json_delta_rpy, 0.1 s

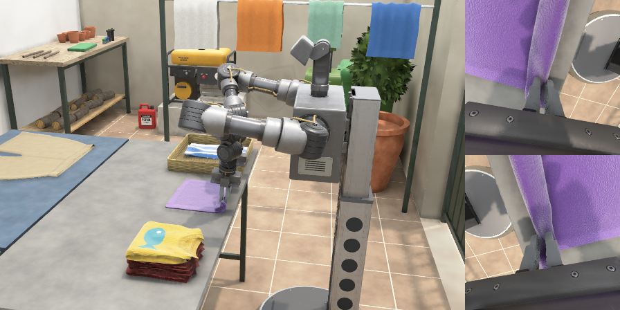R 390 -97 47, 10 7 -99, 99 -1 10, 12. L 384 90 47, 11 -6 -99, -99 -1 -11, 9. Base. Camera 62 1799 923, 16 -92 -37, -98 -17 1

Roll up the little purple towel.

{"right": {"position": {"x": 2.0, "y": -0.1, "z": 2.4}, "rotation": {"roll": -0.1, "pitch": 2.9, "yaw": 0.3}, "grip": 0.07}, "left": {"position": {"x": 2.7, "y": 0.2, "z": 2.6}, "rotation": {"roll": -0.5, "pitch": 2.9, "yaw": 0.1}, "grip": 0.06}}
